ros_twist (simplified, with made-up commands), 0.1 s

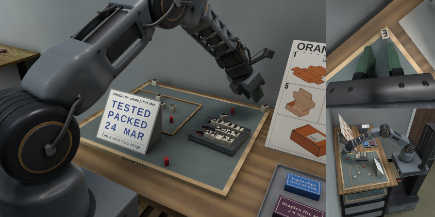R 707 -176 78, 50 -34 -80, -49 -87 6, 24. Base. Camera -141 -353 469, 75 45 -47, 52 -86 0

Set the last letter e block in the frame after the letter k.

twist: {linear: {x: 0.026, y: -0.030, z: -0.013}, angular: {x: -0.06, y: 0.00, z: 0.08}}
gripper: {position: 0.024}
cmd_vel: {linear: {x: 0.000, y: 0.000}, angular: {z: 0.00}}
